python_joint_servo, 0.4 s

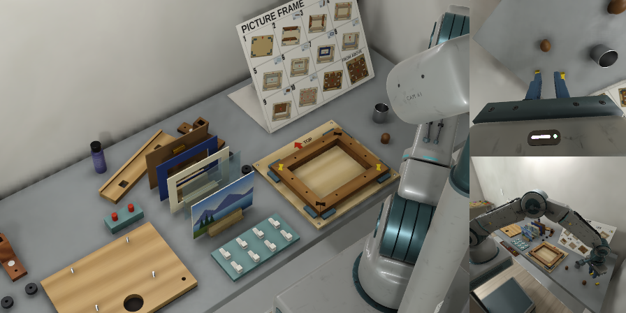R joints 55 58 -1 69 6 46 -30, 452 -547 84, 13 -6 -99, 50 87 1, 23. Torso joints 515. Base. Camera -302 643 1224, 55 -40 -73, -58 -81 0
arm.servo_j([0.965, 1.017, -0.013, 1.204, 0.113, 0.799, -0.522])
arm.gripper.move(0.023)
torso.move(0.515)
base.move(0.000, 0.000, 0.000)

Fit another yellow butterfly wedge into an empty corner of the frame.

arm.servo_j([0.997, 1.195, 0.006, 0.953, 0.111, 0.846, -0.572])
